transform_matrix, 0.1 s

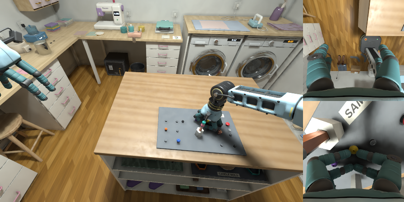R 529 -224 3, -4 3 -100, -66 -75 0, 9, tips 19 -12 108, 19 13 108, -19 7 108, -19 -7 108. L 375 381 323, 0 0 -100, 0 -100 0, 112, tips 19 66 131, 19 -66 131, -19 -66 131, -19 66 131. Base. Camera 134 8 563, 69 6 -72, 9 -100 0
right matrix: 0.749 -0.661 -0.040 0.529 -0.660 -0.750 0.034 -0.224 -0.052 0.001 -0.999 0.003; gripper: 0.009; thumb: 0.019 -0.012 0.108; index: 0.019 0.013 0.108; middle: -0.019 0.007 0.108; ring: -0.019 -0.007 0.108
left matrix: 1.000 0.000 -0.002 0.375 0.000 -1.000 -0.002 0.381 -0.002 0.002 -1.000 0.323; gripper: 0.112; thumb: 0.019 0.066 0.131; index: 0.019 -0.066 0.131; middle: -0.019 -0.066 0.131; ring: -0.019 0.066 0.131
base: 0.000 0.000 0.000

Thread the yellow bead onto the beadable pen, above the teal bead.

right matrix: 0.686 -0.727 -0.037 0.525 -0.726 -0.687 0.037 -0.217 -0.053 0.002 -0.999 0.002; gripper: 0.008; middle: -0.019 0.006 0.108; ring: -0.019 -0.005 0.107
